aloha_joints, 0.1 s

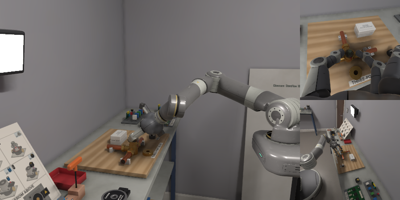R joints 52 77 88 122 84 -108 41, 691 -21 970, 69 -35 -63, -41 -91 5, 32, tips 0 -28 176, 30 125 157, 0 27 178, -30 121 161. Torso joints 724. Base. Camera 443 1036 1379, 16 -96 -21, -99 -16 -1
[0.912, 1.339, 1.536, 2.131, 1.469, -1.880, 0.712, 0.21, 0.000, -0.028, 0.176, 0.030, 0.125, 0.157, 0.000, 0.027, 0.178, -0.030, 0.121, 0.161, 0.724, 0.000, 0.000, 0.000]

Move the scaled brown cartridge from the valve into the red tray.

[0.909, 1.346, 1.524, 2.127, 1.443, -1.875, 0.713, 0.17, 0.000, -0.025, 0.176, 0.030, 0.124, 0.157, 0.000, 0.023, 0.178, -0.030, 0.124, 0.157, 0.724, 0.000, 0.000, 0.000]
